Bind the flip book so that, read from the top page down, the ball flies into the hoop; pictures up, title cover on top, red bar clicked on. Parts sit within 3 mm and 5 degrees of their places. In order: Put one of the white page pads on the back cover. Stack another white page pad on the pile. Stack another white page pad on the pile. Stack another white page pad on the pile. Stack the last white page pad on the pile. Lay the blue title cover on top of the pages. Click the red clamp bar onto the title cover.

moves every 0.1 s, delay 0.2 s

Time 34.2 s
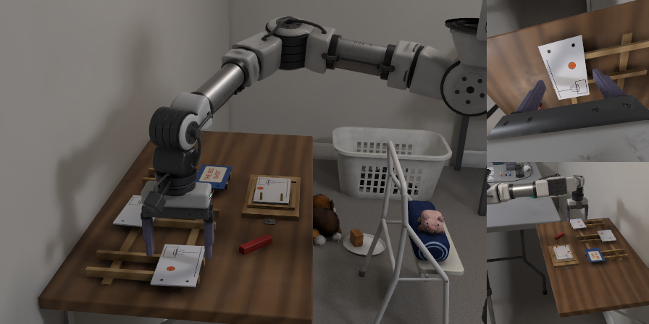C523 R473644471500600500400500508092e523565544

R499511499
R500507500
hold
hold
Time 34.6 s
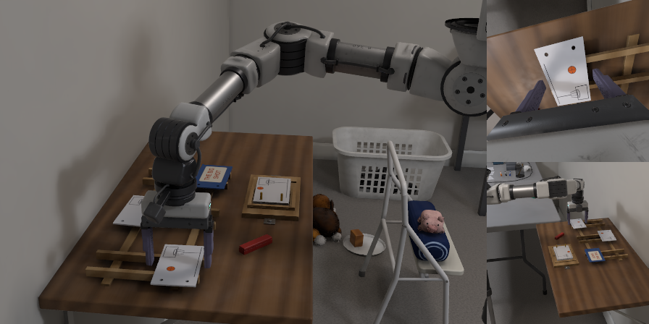C523 R473649471500600500400500508092e522567543

R500500500500500500481
hold
hold
hold
hold
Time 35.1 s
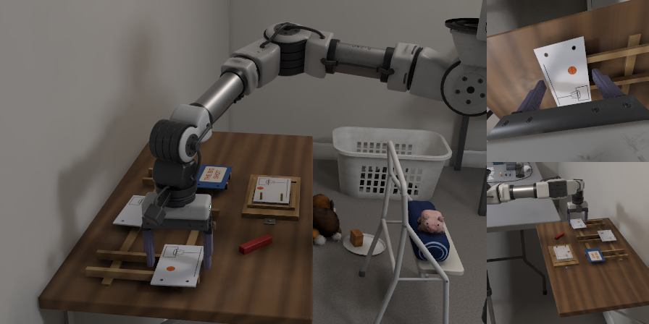C523 R473649471500600500400500508076e522568543

hold
R500500500500500500496
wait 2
R502482503
R505467509
R513471524
R522487539500501500500
